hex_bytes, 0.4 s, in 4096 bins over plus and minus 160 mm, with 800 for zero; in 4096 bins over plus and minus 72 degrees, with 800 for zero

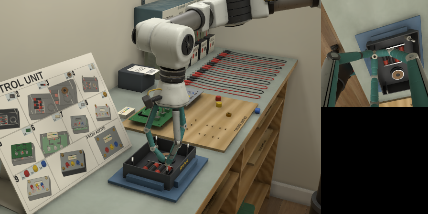R 41 527 971, 0 100 0, -32 0 95, 7, tips 0 -10 198, 9 4 199, -9 5 199. Base. Camera 616, 2 37 93, 100 -5 0

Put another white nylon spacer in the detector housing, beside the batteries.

7FC8048718017FD7F2FFF800800800800800800800800800800800800
